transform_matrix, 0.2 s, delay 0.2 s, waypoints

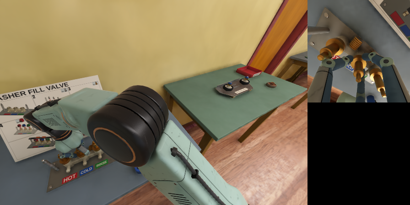R 387 426 996, 0 0 -100, 29 -96 0, 32, tips 0 -24 146, 23 4 145, -17 19 146. Base. Camera 53 182 1516, 70 -25 -67, -33 -94 0
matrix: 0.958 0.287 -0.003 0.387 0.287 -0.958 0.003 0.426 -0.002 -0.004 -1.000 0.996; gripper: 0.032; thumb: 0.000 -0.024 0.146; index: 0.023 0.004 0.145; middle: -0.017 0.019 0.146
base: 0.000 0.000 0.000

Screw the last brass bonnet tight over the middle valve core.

matrix: 0.954 0.300 -0.002 0.386 0.300 -0.954 0.003 0.425 -0.001 -0.004 -1.000 1.001; gripper: 0.040; thumb: 0.000 -0.027 0.146; index: 0.026 0.007 0.145; middle: -0.020 0.020 0.146
